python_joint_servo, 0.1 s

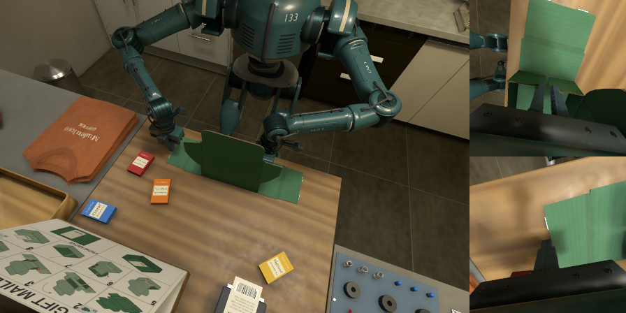R joints 62 55 -80 102 71 -81 51, 437 -265 812, 0 0 -100, 5 100 0, 0. L joints 80 30 -92 98 79 -84 -25, 453 95 869, 1 0 -100, 100 -6 1, 14. Torso joints 386. Base. Camera 906 71 1594, -54 -10 -84, -26 96 5
right.servo_j([1.084, 0.951, -1.392, 1.787, 1.244, -1.416, 0.882])
right.gripper.move(0.000)
left.servo_j([1.391, 0.516, -1.608, 1.702, 1.387, -1.467, -0.428])
left.gripper.move(0.014)
torso.move(0.386)
base.move(0.000, 0.000, 0.000)

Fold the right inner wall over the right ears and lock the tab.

right.servo_j([1.086, 0.980, -1.357, 1.806, 1.304, -1.394, 0.852])
left.servo_j([1.383, 0.515, -1.614, 1.694, 1.383, -1.460, -0.433])
left.gripper.move(0.015)
